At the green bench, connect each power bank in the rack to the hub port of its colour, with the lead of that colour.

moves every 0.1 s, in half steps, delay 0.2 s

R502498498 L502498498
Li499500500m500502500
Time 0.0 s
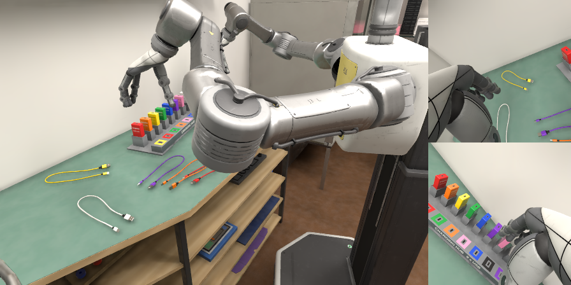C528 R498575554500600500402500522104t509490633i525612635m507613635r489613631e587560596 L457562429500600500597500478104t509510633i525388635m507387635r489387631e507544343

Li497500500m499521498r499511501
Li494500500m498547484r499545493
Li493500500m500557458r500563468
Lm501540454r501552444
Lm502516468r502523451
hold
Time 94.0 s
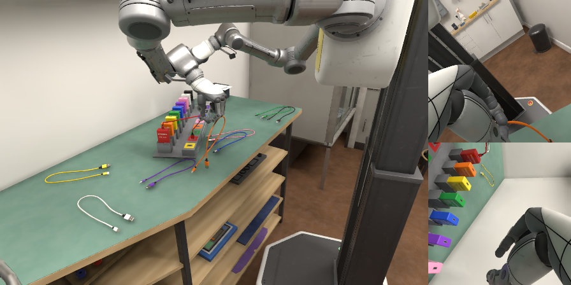C528 R470574564439565546439500420011t515531635i516570636m507547580r489544571e594572576 L498592458507599493414510549000t516470621i522459617m507452568r489453560e469505404

L536382494500472498500t500497500i499495502m499501512r500503511
L532382499498472498500t501485496i501505495m500501510r500503508
L529376503498472498500t500502501i498491505r500501507
L527384506498472500500t501490497i501503498m500500502r500500502
L524404510497474496500t500501500i499493503m500500502r500500502e510450476
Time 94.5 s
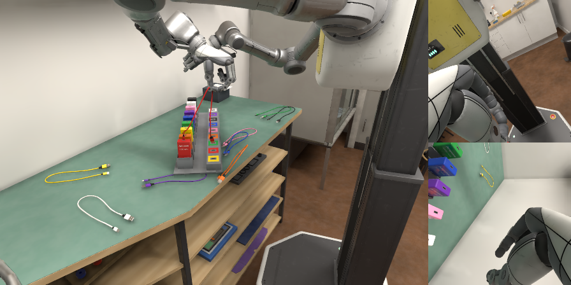C528 R471573563439564546440500420011t515531635i516570636m507547580r489544571e594573577 L507563458514598488405517527000t517467621i522456619m507453577r489456568e470491397

L514414514495474495500t500498501m500500503r500500502
L508446511495480497500t500497501
Lt501496500r500500501
L502496498t501495500
L501498496t501495500
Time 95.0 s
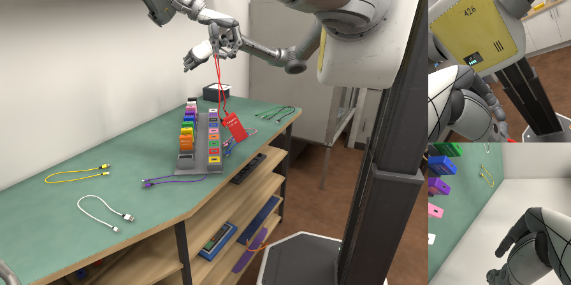C528 R471573563439564546440500420011t515531635i516570636m507547580r489544571e594572576 L512542461519597488402520506000t517465623i521449622m507453580r489456571e473477391

R502498498 Lt501495500
Lt501494500i500501500
Lt501494500
Lt501493499
Lt501492499
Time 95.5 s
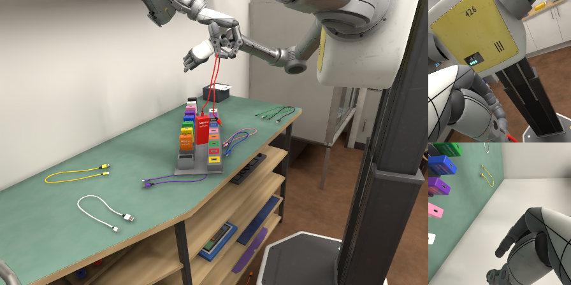C528 R471573563439564546440500420011t515531635i516570636m507547580r489544571e594572576 L512542461519597488402520505000t518459623i520447623m507453581r489456571e473477391

L504498497t501492499
Lt502488495i502509495m500500499r500500499
Lt503477487i504520485m500500496r500500497
Lt505467479i506529475r500500497
Lt505468480m500500496r500500497
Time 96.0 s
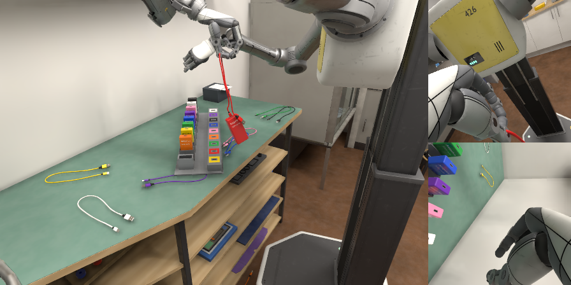C528 R471573563439564546440500420011t515531635i516570636m507547580r489544571e594572576 L512542461519597488402520505000t518456624i522446624m507453580r489456571e473477391

Lt505468480i506528477m500500497r500500497
Lt505468480m500500497r500500497
Lt505468481m500500497r500499497
Lt505468481m500500497r500499497
Lt505468481m500500497r500499497
